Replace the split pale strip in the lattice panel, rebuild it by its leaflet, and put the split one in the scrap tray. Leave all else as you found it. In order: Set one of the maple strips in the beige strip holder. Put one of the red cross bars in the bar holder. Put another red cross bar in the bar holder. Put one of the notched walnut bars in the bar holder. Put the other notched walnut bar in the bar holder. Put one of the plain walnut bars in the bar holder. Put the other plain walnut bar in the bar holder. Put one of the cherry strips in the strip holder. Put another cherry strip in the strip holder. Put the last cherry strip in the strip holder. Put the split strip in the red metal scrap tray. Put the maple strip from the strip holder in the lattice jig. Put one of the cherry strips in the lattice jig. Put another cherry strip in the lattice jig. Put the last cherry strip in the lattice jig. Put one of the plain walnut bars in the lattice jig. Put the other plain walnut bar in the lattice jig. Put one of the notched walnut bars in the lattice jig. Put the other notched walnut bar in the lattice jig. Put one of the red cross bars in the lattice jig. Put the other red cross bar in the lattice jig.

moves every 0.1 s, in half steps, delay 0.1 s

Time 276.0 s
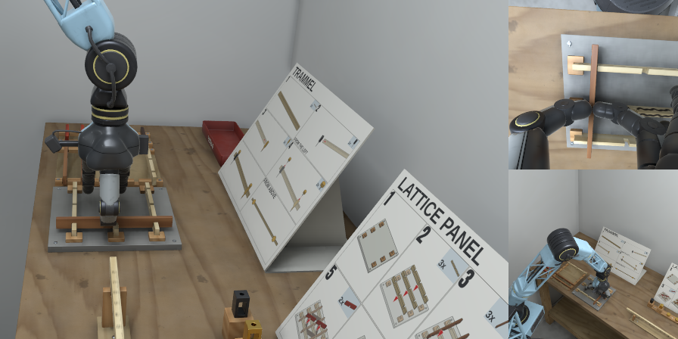C522 R449632510501600498476502597001t500485658i530615665m500509660r470615665e377473504

R500478500i500492505r500492505
R500478500i500492505r500492505
R500480500i500492505
R500486500i500492504r500494503
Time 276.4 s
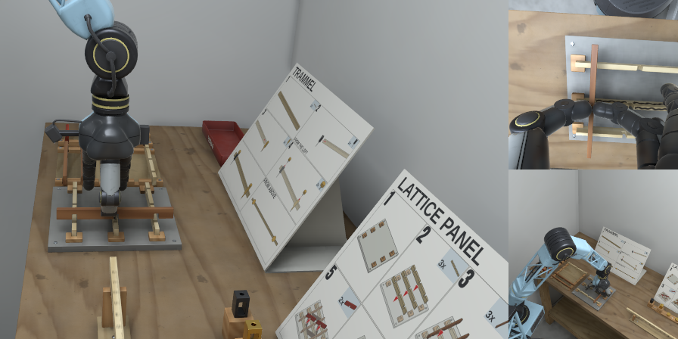C522 R449627510501600498476502597000t500485658i530604672m500509660r470605672e374470505

Ri500491504
Ri500493503r500496502
Rr500495502
hold
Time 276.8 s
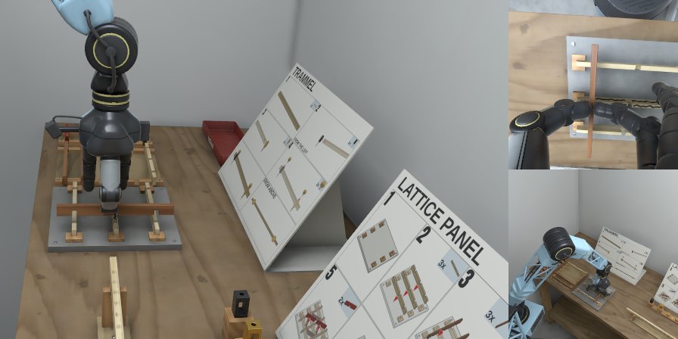C522 R449626510501600498476502597000t500485658i530596675m500509660r470600674e373470505

R501492504500502500500
R499484508500506500500r500497501
R498480521500512500500
R494486536500520500500
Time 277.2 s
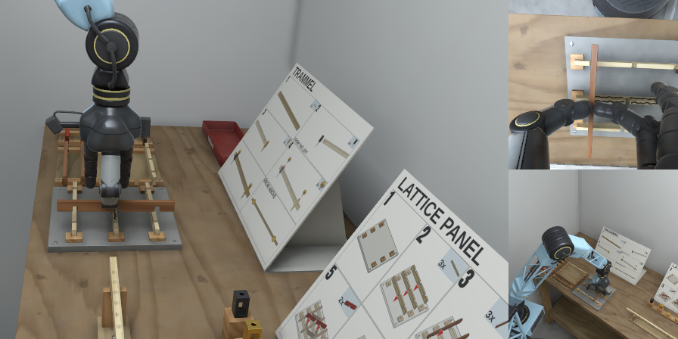C522 R449624511501600498479502598000t500485658i530595676m500509660r470595676e372469506

R492494550500526500500
R492498560500532500500
R491500565500534502500
R491500566500536502500
